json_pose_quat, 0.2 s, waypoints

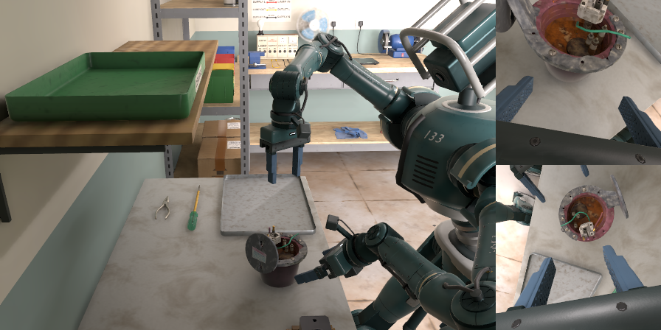R 436 5 271, 0 0 -100, 85 53 0, 62. L 369 82 66, 55 -54 -64, -68 -73 3, 110. Base. Camera 568 956 703, -4 -92 -39, -100 5 -1
{"right": {"position": [0.436, 0.005, 0.271], "rotation": [0.000, 0.486, 0.874, 0.000], "gripper": 0.062}, "left": {"position": [0.369, 0.082, 0.066], "rotation": [0.167, 0.845, -0.328, 0.388], "gripper": 0.110}, "base": [0.000, 0.000, 0.000]}

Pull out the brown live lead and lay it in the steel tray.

{"right": {"position": [0.441, 0.011, 0.262], "rotation": [-0.001, 0.523, 0.852, 0.002]}, "left": {"position": [0.372, 0.080, 0.061], "rotation": [0.178, 0.826, -0.324, 0.425]}}
